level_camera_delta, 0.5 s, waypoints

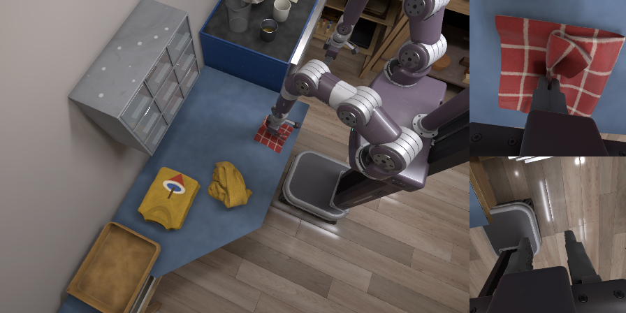R 447 1034 846, -1 100 1, 42 0 91, 44. L 192 1161 531, 1 100 -1, 50 0 87, 3. Base. Camera 1957, 0 94 33, 100 0 0

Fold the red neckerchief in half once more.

R500500500500500500501 L497502496500499501502 B500500500
